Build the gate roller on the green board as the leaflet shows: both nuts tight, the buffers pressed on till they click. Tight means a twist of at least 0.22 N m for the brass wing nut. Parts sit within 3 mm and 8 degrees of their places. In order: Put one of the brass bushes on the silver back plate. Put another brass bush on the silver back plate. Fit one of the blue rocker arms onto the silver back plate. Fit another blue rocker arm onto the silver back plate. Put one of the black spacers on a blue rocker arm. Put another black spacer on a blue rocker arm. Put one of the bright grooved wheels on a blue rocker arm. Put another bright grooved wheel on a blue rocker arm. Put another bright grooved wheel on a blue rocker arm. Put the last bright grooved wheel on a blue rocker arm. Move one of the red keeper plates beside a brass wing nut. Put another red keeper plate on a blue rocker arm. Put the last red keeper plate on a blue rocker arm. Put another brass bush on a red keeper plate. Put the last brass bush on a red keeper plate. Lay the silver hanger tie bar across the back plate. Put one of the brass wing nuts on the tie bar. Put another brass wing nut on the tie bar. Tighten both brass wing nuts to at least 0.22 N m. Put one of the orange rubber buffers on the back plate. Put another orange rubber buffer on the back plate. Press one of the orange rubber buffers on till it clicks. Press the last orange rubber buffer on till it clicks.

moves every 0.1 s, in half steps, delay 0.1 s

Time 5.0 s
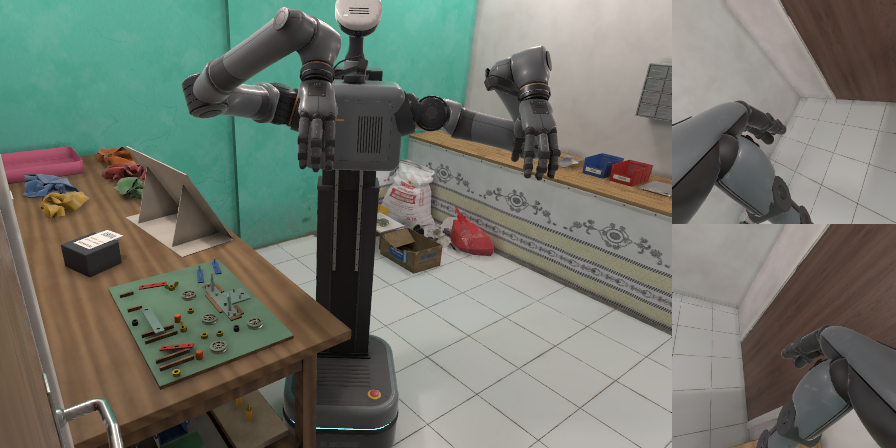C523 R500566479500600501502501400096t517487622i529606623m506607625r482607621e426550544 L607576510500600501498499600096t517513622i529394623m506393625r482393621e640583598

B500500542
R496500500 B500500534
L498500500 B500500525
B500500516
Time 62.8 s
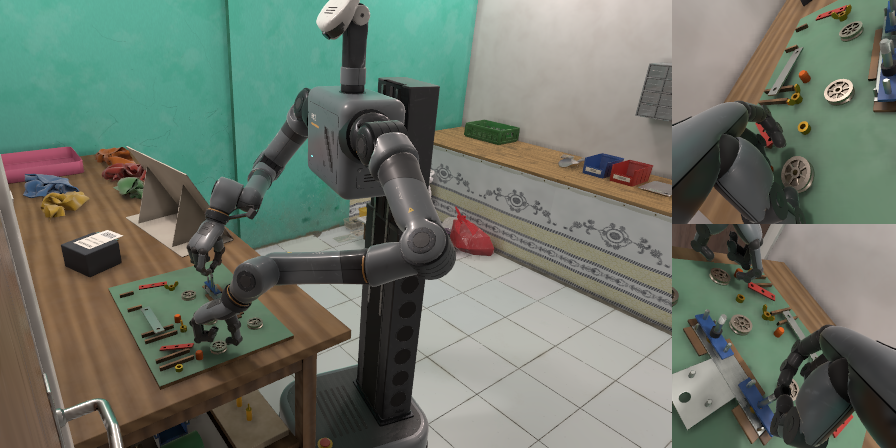C523 R420666541501600499450500413002t517532607i525556609m506545564r487542557e447624651 L439677479500600500599500484028t517484608i527423609m506456575r487460566e547605459

R500506500 L502512501
R500506500 L501512503
R500506500i500494497 L502512501
R500506500 L500510500
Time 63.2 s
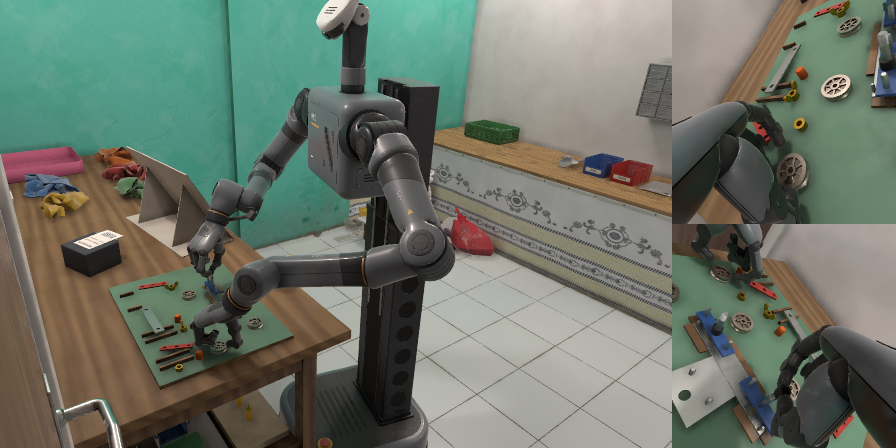C523 R420668541500600500451499413002t516532607i525556609m506545564r486543556e447625651 L439680479500600500599500484028t517484608i527423609m506456575r487460566e547606460

R500506500 L500512500
R502506501 L500512500
R502508501 L500510500
R500510500 L500508500t500498500i500502500
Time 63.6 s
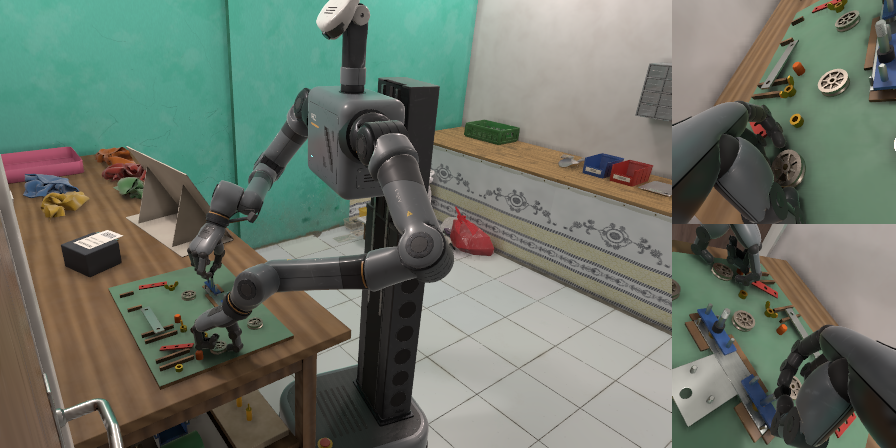C523 R421669541500600500451499413002t516532607i525556609m506545564r486543556e447625651 L439682479500600500599500484028t517484608i527423609m506456575r487460566e546607461

R500510500 L500506500t500495500i499505500
R500510500
R500510500 Lt500495500i499505500
R500512500 Li499505500
